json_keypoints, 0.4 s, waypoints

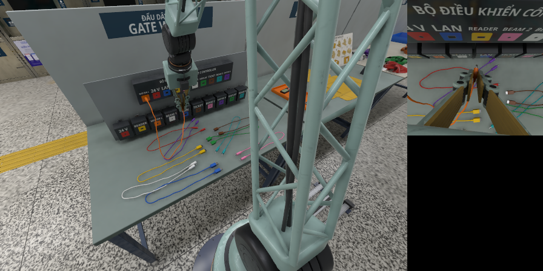R 691 -57 184, 29 -6 -95, -14 -99 2, 10. Base. Head -29 44. Camera 51 170 630, 62 -35 -70, -48 -88 0
{"arm": {"points": [655.9, -50.2, 299.0, 693.1, -42.2, 184.2, 689.0, -72.2, 184.7]}, "base": [0.0, 0.0, 0.000], "head": [-0.505, 0.776]}

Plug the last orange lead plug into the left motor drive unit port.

{"arm": {"points": [658.3, 33.5, 264.6, 693.4, 43.8, 149.9, 693.2, 23.4, 149.8]}, "base": [0.0, 0.2, 0.000]}
